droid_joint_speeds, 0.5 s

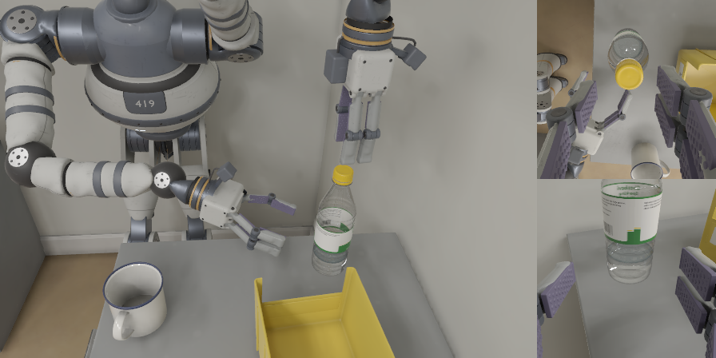R joints 76 -1 98 85 -163 -21 -143, 421 284 67, 35 91 -22, 94 -35 1, 88. L joints 152 -14 -68 72 51 -93 -134, 455 369 267, 0 0 -100, 99 12 0, 52. Torso joints 380. Camera 973 196 590, -80 8 -60, 8 100 3

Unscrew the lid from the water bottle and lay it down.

[0.21, -0.67, -0.24, -1.20, 0.20, 0.54, 0.05, 0.27, -0.09, -0.05, 0.06, 0.16, 0.07, 0.18, -0.05, 0.57, 0.000]
